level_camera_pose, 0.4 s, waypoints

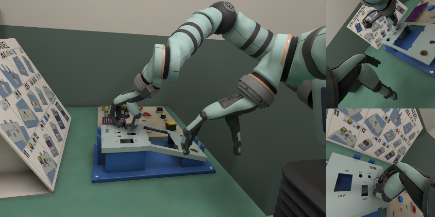R -85 234 568, 0 100 0, -91 0 42, 4, tips 15 27 90, 15 50 92, 5 38 53. L 104 197 407, -4 100 0, 100 4 6, 81, tips 13 10 103, 17 -88 105, 3 -88 105. Base. Camera 294, 2 29 96, 100 -7 0
R479559392500600500409500542004t500500500i500500500m500500500 L526549352496600500600504506081t500500500i500500500m500500500 B500500500

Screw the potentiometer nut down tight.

R478559392500600500409500458010t500496500i500504500 Lt500501500
